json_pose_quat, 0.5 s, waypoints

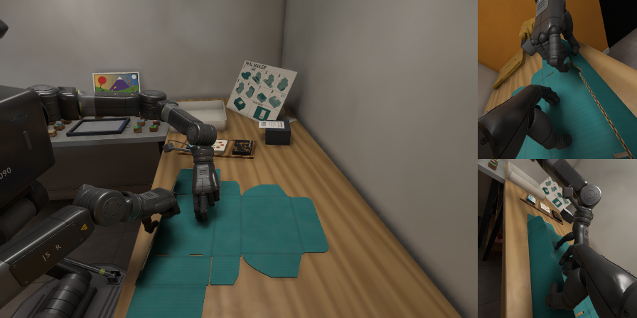R 477 -41 51, 12 22 -97, 48 84 25, 24, tips 18 20 105, 16 75 108, 6 44 74, -10 41 66, -21 39 60. L 561 43 17, 1 -1 -100, -15 99 -1, 70, tips 15 -3 124, 24 -89 125, 5 -88 125, -10 -41 65, -21 -40 58. Base. Camera 695 -546 539, -3 86 -51, 100 3 -1
{"right": {"position": [0.477, -0.041, 0.051], "rotation": [0.031, 0.257, 0.958, 0.125], "gripper": 0.024, "thumb": [0.018, 0.020, 0.105], "index": [0.016, 0.075, 0.108], "middle": [0.006, 0.044, 0.074], "ring": [-0.010, 0.041, 0.066], "little": [-0.021, 0.039, 0.060]}, "left": {"position": [0.561, 0.043, 0.017], "rotation": [0.005, -0.074, 0.997, -0.003], "gripper": 0.070, "thumb": [0.015, -0.003, 0.124], "index": [0.024, -0.089, 0.125], "middle": [0.005, -0.088, 0.125], "ring": [-0.010, -0.041, 0.065], "little": [-0.021, -0.040, 0.058]}, "base": [0.000, 0.000, 0.000]}

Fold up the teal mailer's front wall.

{"right": {"position": [0.485, -0.041, 0.047], "rotation": [0.028, 0.256, 0.961, 0.103], "thumb": [0.014, 0.021, 0.105], "index": [0.016, 0.074, 0.107], "middle": [0.006, 0.044, 0.075], "little": [-0.021, 0.040, 0.060]}, "left": {"position": [0.559, 0.046, 0.003], "rotation": [0.000, -0.072, 0.997, -0.004], "gripper": 0.068, "thumb": [0.015, -0.005, 0.124], "index": [0.024, -0.088, 0.125], "middle": [0.006, -0.089, 0.126]}}
